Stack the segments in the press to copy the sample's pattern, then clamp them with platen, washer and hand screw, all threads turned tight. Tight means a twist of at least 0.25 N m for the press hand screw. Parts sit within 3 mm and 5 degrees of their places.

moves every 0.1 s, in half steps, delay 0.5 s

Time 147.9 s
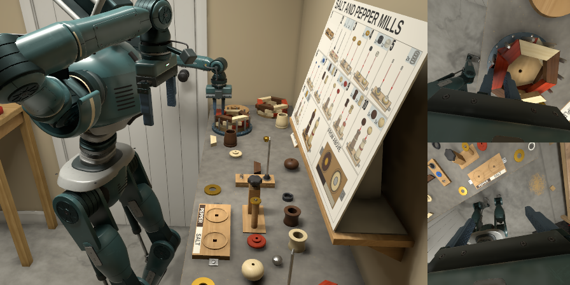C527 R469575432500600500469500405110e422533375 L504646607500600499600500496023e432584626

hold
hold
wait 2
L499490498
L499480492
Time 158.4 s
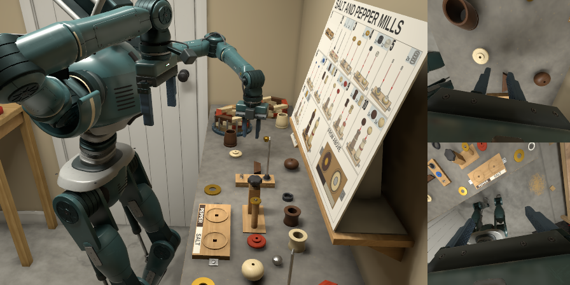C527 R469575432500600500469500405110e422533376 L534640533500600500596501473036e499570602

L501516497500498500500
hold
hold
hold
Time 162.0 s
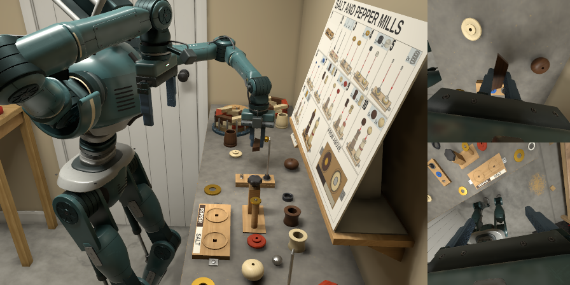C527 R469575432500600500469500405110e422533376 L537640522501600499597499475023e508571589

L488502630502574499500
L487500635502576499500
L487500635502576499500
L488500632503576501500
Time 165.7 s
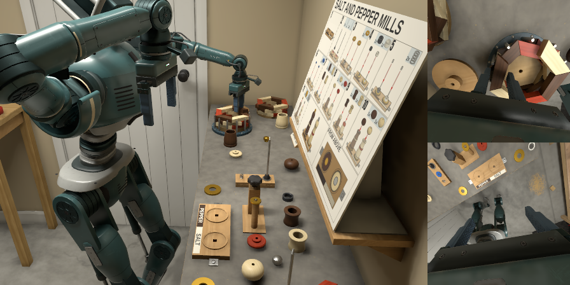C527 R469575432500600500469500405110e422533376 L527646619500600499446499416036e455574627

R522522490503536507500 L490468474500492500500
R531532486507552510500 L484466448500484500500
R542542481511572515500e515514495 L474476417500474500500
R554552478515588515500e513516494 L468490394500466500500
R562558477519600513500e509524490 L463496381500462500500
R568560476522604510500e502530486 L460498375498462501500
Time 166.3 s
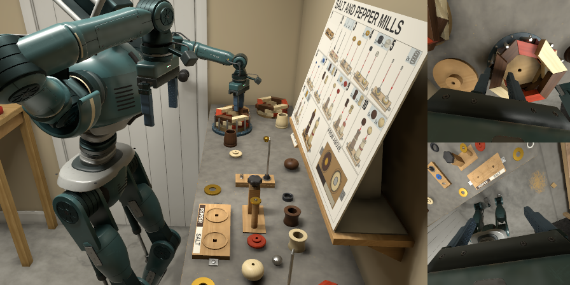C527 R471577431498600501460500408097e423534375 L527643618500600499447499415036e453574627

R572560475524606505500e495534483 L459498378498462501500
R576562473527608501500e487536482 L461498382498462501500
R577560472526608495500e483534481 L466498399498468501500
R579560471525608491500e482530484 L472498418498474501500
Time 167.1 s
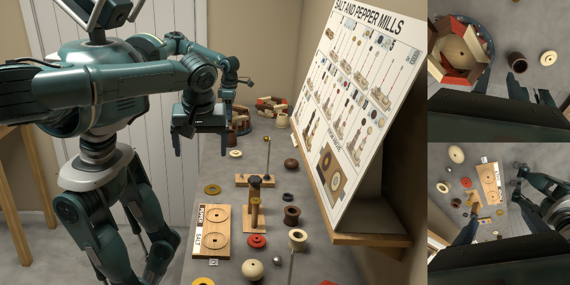C527 R494599422502595531400499509094e425543372 L514639577500600500489500401036e457573626

R551538473507572482500e524524500
R551538471503572483500e535540500
R549538472501570482500e549542507
R550538469500572480500e558536513
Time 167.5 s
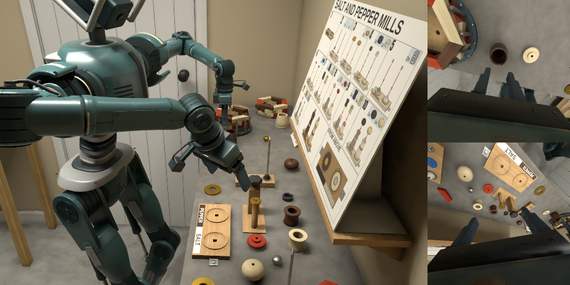C527 R510612415536588530436500577094e423549369 L509638564500600500503500400036e464572624

R555544462495584478500e585536530
R561550455492596477500e612546551
R561554460489590481500e617550566
R556554464488580483500e608556575
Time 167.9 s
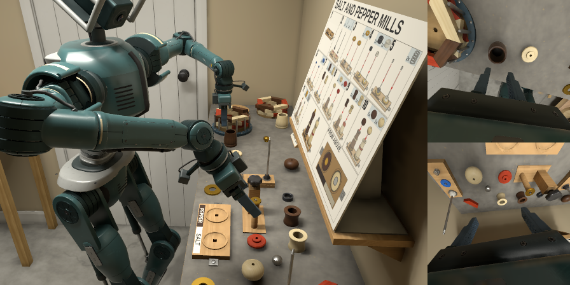C527 R521621408557582507488500599094e428554369 L509638564500600500504500400036e465573624

R550552475491558489500e586550571
R548550485492536492500 L500500500
R549550492496520495500
R549548496497510499500
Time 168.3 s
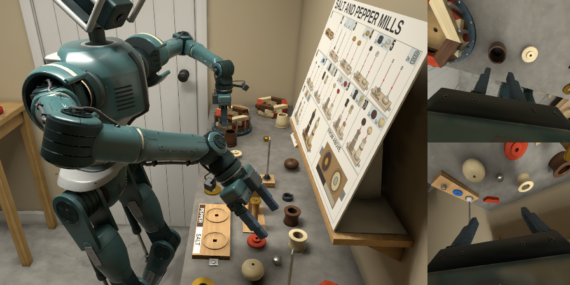C527 R533631400561572467547501588094e445562375 L509638564500600500504500400036e465572624

R539540498500504500500
R527526501
R516514502
hold
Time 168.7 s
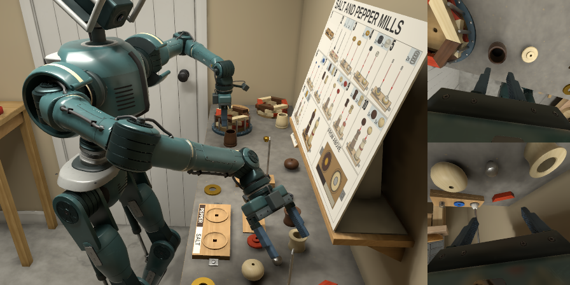C527 R544643394546564438580500560094e464573390 L509638564500600500504500400036e465573624

hold
hold
hold
hold
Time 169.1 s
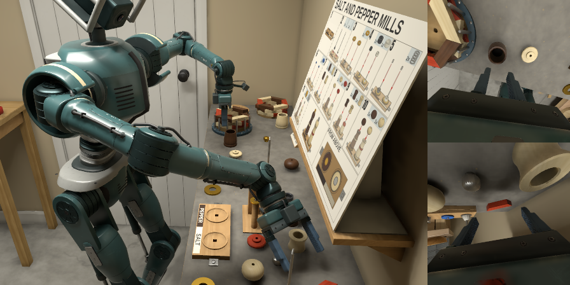C527 R552651393543563435583500555094e470580398 L509638564500600500504500400036e465573624

R505504491
R508508479
R516516467497500499500
R521520458
R520522461
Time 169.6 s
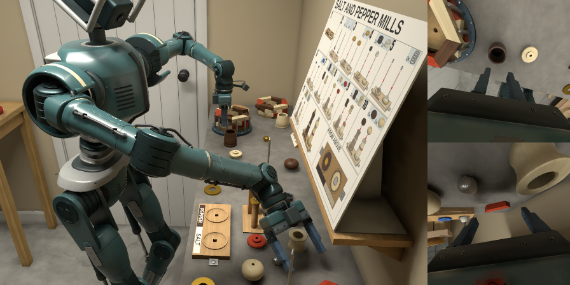C527 R553652393543563436583500556094e470581399 L509638564500600500504500400036e465573624

R519520468
R518520472
R519520474
R516518477
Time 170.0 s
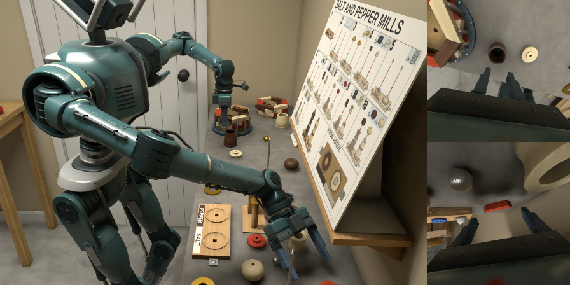C527 R556655387543562435583501556094e470584400 L509638564500600500504500400036e465573624

R511514484
R504506489
hold
hold
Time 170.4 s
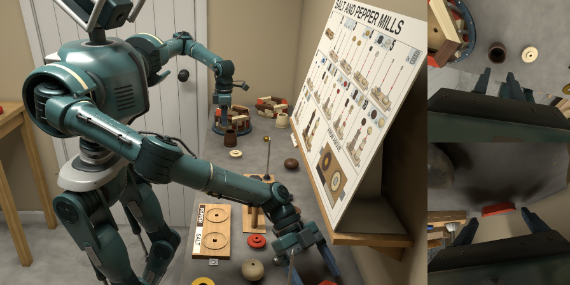C527 R559658380543562435583501556094e471587402 L509638564500600500504500400036e465573624

hold
R502500499500500500496
hold
R500500500
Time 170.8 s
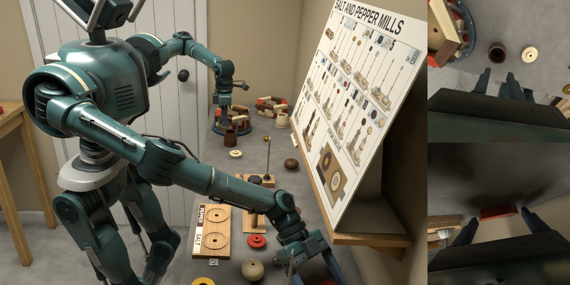C527 R561661378543562435583501556094e472591405 L509638564500600500504500400036e465573624

R498500501500500500496
hold
R500500500500500500496
hold
R500500500500500500496
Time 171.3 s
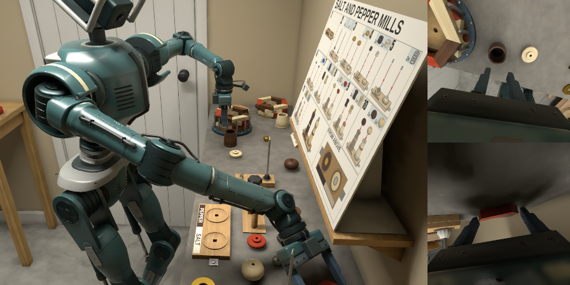C527 R561661377544562435583500556090e472591405 L509638564500600500504500400036e465573624

hold
hold
hold
hold
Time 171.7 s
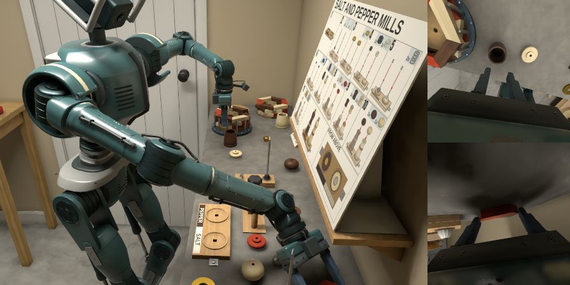C527 R561661377544562435583500556083e472590405 L509638564500600500504500400036e465573624

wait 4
R496490506
R490480513
R483476525
R474476536
R469474544
R466470546
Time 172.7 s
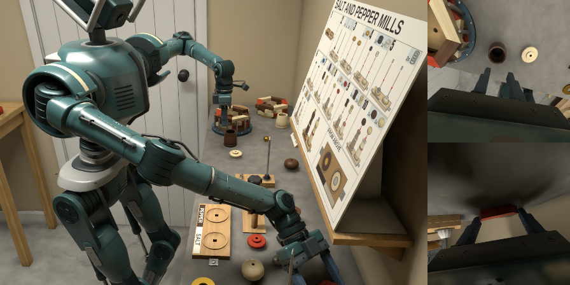C527 R561661378544562435583500556082e472590405 L509638564500600500504500400036e465573624

R458462543e492460477
R451452537
R441442530501498502500
R435436527501492502500
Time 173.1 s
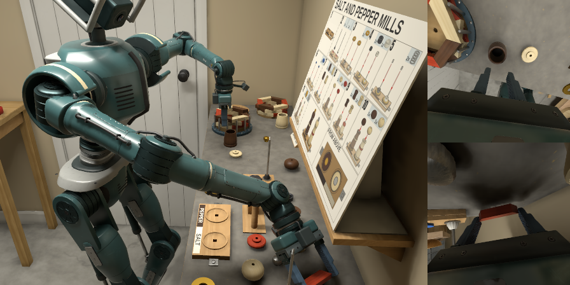C527 R558656383544562435583500556082e470586400 L509638564500600500504500400036e465573624

R431438537501476502500 L500500500
R430448555503458503500
R431462581505434507500e434456446
R430472603505414511500
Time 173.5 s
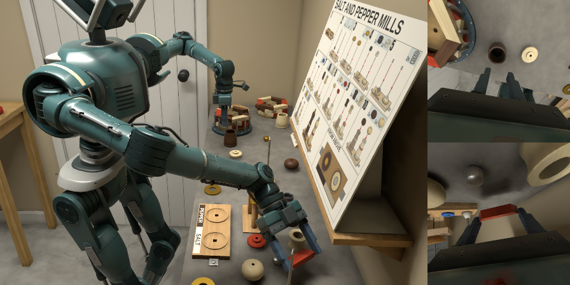C527 R549648392544562435583500556082e468578395 L509638564500600500504500400036e465573624

R423476617504402514500
R417478624504398514500
R419480632500396511500
R425484636500398509500e465488485
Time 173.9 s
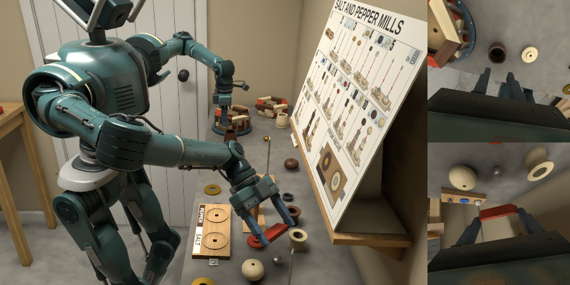C527 R535636401554564445572500570082e457568383 L509638564500600500504500400036e465573624

R441492642500406504500e503498501
R457502646503414501500e544492524
R475512651504422498500e577490545
R489518649505432496500e596494565
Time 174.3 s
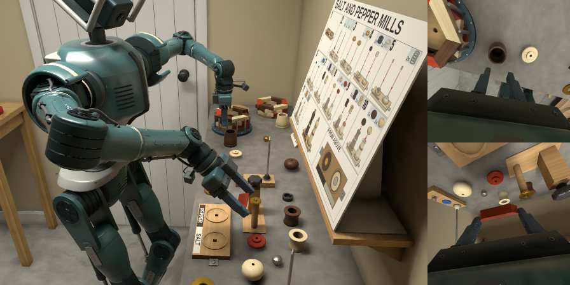C527 R517630428570571497504501600082e439560372 L509638564500600500504500400036e465572624

R494522649508436494500e601494580
R496522648508438494500e601486600
R496522644509440496500e596470624
R495522647509440496500
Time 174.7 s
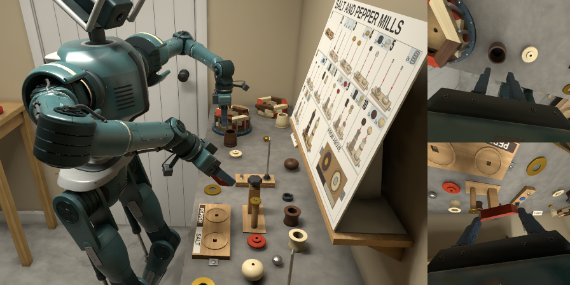C527 R505629457556573539442501581082e446559376 L509638564500600500504500400036e465573624

R494524640509442496500e576444681
R495528627510446498500e554464682
R496544600508456499500e536510641
R498562571504468500500e527554591
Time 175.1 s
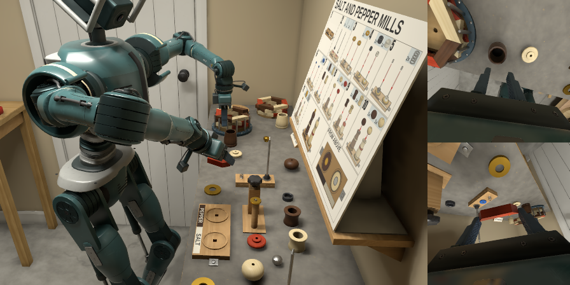C527 R504634488534570563412500547082e467555397 L509638564500600500504500400036e465573624

R501574537504484498500e521576537
R501578517502494499500e515578515
R500562504
R501540502
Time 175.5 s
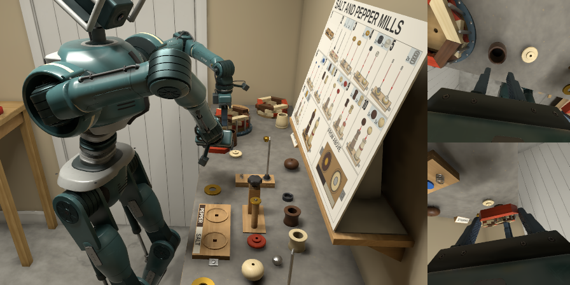C527 R503640516506565576400500508082e480549432 L509638564500600500504500400036e465572624

R502520499
hold
hold
hold
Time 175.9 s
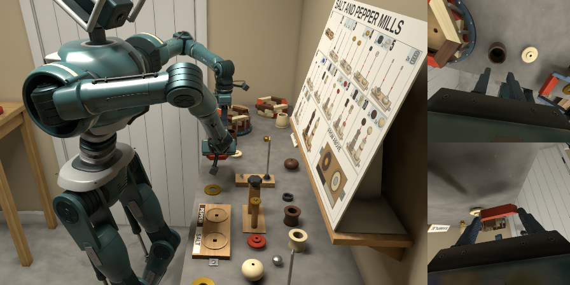C527 R503655523497563577400500496082e483564437 L509638564500600500504500400036e465572624

hold
R500504500
R500508500
R500510500
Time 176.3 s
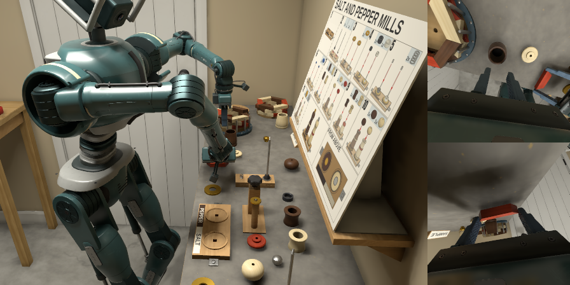C527 R503659523497564577400500497082e483566438 L509638564500600500504500400036e465572624

R500510500
hold
hold
hold
R500500500500500500512
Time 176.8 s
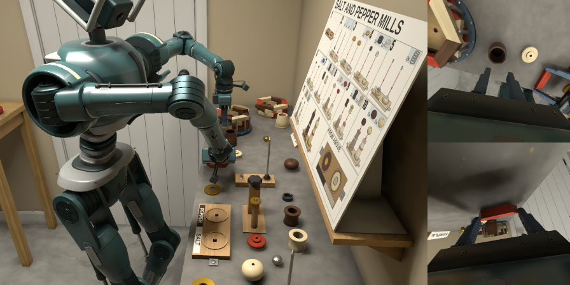C527 R503660523497564577400500497082e483567438 L509638564500600500504500400036e465572624

hold
hold
hold
hold
hold
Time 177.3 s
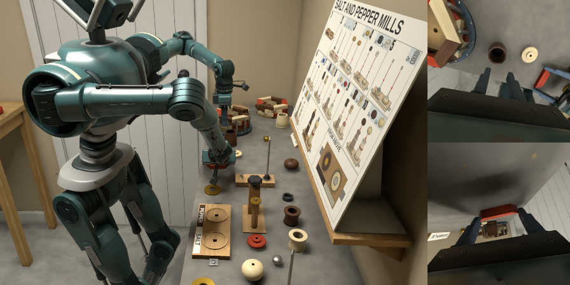C527 R503661523497564577400500497082e483568438 L509638564500600500504500400036e465572624

R500488496
R500472489 L499500498
R500450480 L498500490
R499436468500502500500 L496500476
R499436448500508500500 L493500450
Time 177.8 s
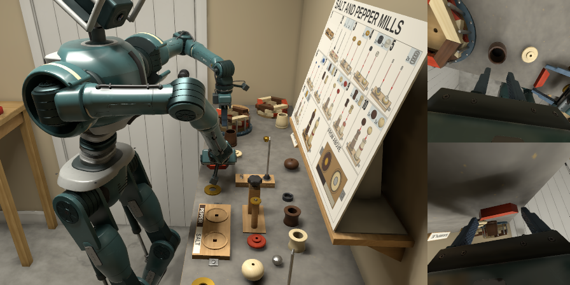C527 R503661523497564577400500497094e483568438 L509638564500600500504500400036e465572624

R496442427500516500500 L489502426
R492458398500524500500 L485502402
R489474376500532500500 L481502384498500501500e614492432
R487482368502536499500 L481504377e615492414
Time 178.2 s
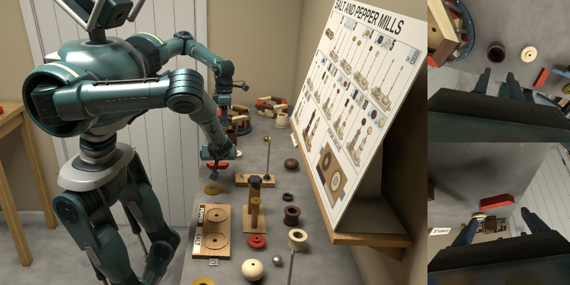C527 R503653520498564577400500497094e483562436 L509638562500600500504500400036e466572624

R487484366502538499500 L481506384e606494403
R485482367500538500500 L485518406
R486482364500538500500 L488528429
R487484366500538500500 L494532461
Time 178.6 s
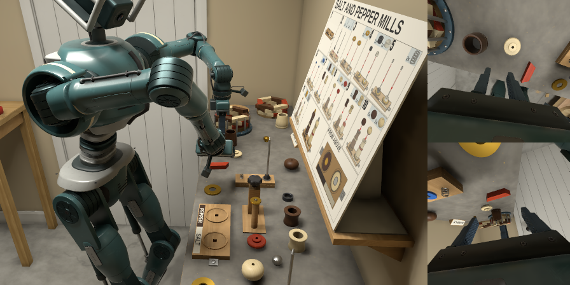C527 R501643502509564576401501512094e478552418 L506639545500600500504500400036e480572617

R489484371500536500500 L497528484
R491488406501526502500
R496494443498516501500 L500504500
R501498462498510501500e463500486
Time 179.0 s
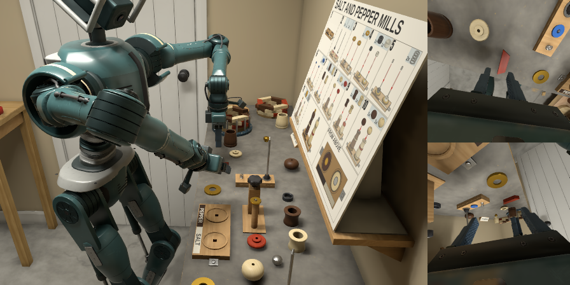C527 R498639473531563571408501539094e458557385 L503642522500600500504500400036e502571598

R499496463500510500500
R498496461500510500500e456510485
R497496464500510500500e457516486
R496496467500510500500e455516487
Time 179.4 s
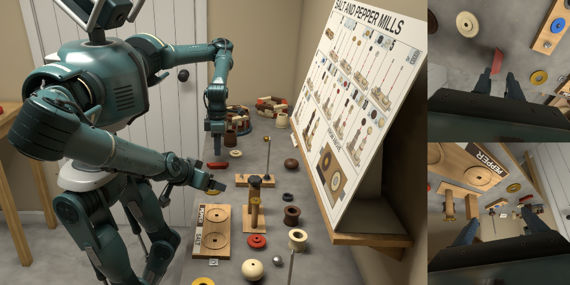C527 R495635451546563563419500558094e434555370 L502646519500600500504500400036e506574592

R497494458500512500500e443520486
R492490423500520500500e399548484
R488484389500530500500e359572488
R485484386500530500500e367566502
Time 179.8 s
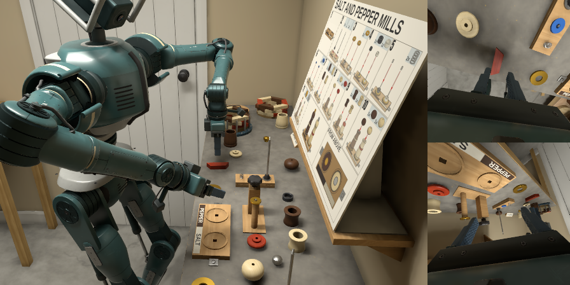C527 R495635442551563559424500565094e423557367 L502646519500600499504499400036e506574592

R487488401500528500500
R495492434499518498500
R497496460497510499500
R497498479498506501500
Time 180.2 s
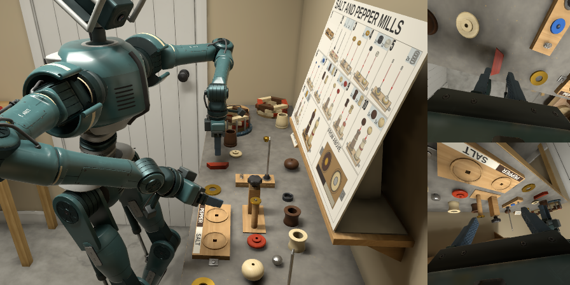C527 R493632427559563551434500575094e402566364 L502646519500600499504499400036e506574592

hold
hold
hold
L500508500
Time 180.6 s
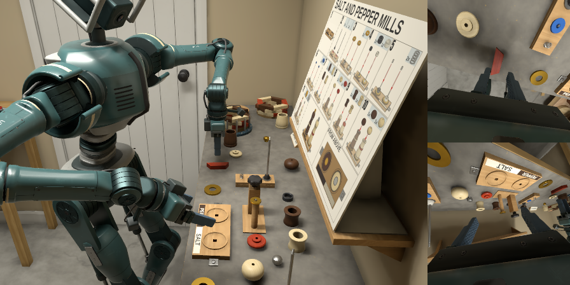C527 R491631412565563542445501584094e388572366 L502646519500600499504499400036e506574592

L501520502
L500536504
L499550507
L501554506e502518490
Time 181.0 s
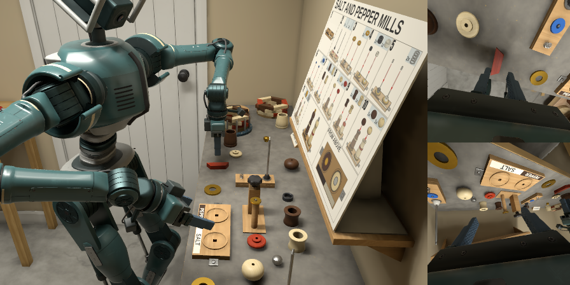C527 R491630410566563541447501585094e386573366 L502646519500600499504499400036e506574592

L502552504
L500538500500500500500
L500526500
hold
